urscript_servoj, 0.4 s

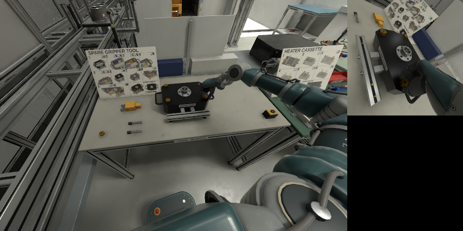R joints 77 76 -84 93 98 -48 -19, 551 -349 954, 0 2 -100, 86 51 1, 7, tips 3 30 125, 27 59 125, 7 45 70, -10 42 62, -22 40 56. Torso joints 707. Base. Head -17 52. Camera 123 -27 1422, 59 -18 -79, -29 -96 0
servoj([1.3373, 1.3278, -1.4594, 1.6276, 1.7190, -0.8319, -0.3230])
rq_move(238)
set_thumb([0.003, 0.030, 0.125])
set_index([0.027, 0.059, 0.125])
set_middle([0.007, 0.045, 0.070])
set_ring([-0.010, 0.042, 0.062])
set_little([-0.022, 0.040, 0.056])
set_torso([0.707])
set_base([0.000, 0.000, 0.0000])
set_head([-0.2947, 0.9083])

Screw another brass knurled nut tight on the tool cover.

servoj([1.3342, 1.3252, -1.4596, 1.6200, 1.7264, -0.8272, -0.3324])
rq_move(255)
set_thumb([0.016, 0.041, 0.121])
set_index([0.019, 0.051, 0.121])
set_ring([-0.010, 0.042, 0.063])
set_little([-0.021, 0.040, 0.055])
set_base([0.000, 0.000, 0.0001])
